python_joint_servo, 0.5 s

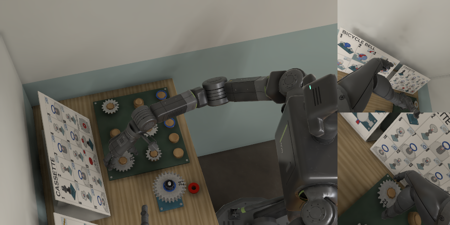R joints 48 24 -44 73 44 -62 1, 604 -156 33, 0 0 -100, 88 48 0, 96, tips 15 -10 123, 24 104 125, 7 104 125, -10 40 66, -22 39 59. L joints 54 36 -5 103 60 -90 95, 554 217 415, 34 -88 -34, -80 -46 39, 96, tips 15 12 123, 21 -106 124, 4 -106 125, -13 -107 122, -28 -104 102. Torso joints 366. Base. Camera 468 662 1703, -2 -52 -85, -100 2 1
right.servo_j([0.844, 0.413, -0.765, 1.280, 0.775, -1.089, 0.016])
right.gripper.move(0.096)
right.move_thumb(0.015, -0.010, 0.123)
right.move_index(0.024, 0.104, 0.125)
right.move_middle(0.007, 0.104, 0.125)
right.move_ring(-0.010, 0.040, 0.066)
right.move_little(-0.022, 0.039, 0.059)
left.servo_j([0.948, 0.622, -0.089, 1.802, 1.056, -1.570, 1.655])
left.gripper.move(0.096)
left.move_thumb(0.015, 0.012, 0.123)
left.move_index(0.021, -0.106, 0.124)
left.move_middle(0.004, -0.106, 0.125)
left.move_ring(-0.013, -0.107, 0.122)
left.move_little(-0.028, -0.104, 0.102)
torso.move(0.366)
base.move(0.000, 0.000, 0.000)

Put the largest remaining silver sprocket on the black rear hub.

right.servo_j([0.838, 0.411, -0.766, 1.275, 0.771, -1.079, 0.014])
right.gripper.move(0.085)
right.move_thumb(0.015, -0.002, 0.124)
right.move_index(0.024, 0.095, 0.125)
right.move_middle(0.007, 0.096, 0.125)
right.move_ring(-0.010, 0.040, 0.065)
right.move_little(-0.021, 0.039, 0.059)
